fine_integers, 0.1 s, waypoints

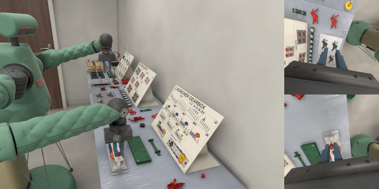R 541 -583 93, 0 0 -100, -100 -3 0, 14. L 567 53 291, 0 0 -100, -100 -3 0, 25. Base. Camera 449 -1209 613, 27 89 -37, 96 -28 3
54074,-58253,9250,-22499,21908,-10,1385,56732,5270,29108,22488,-21922,9,2497,0,0,0

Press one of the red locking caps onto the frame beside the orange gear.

54150,-58287,7781,-22600,21802,0,0,56749,5272,29104,22526,-21811,38,2497,-8,14,3
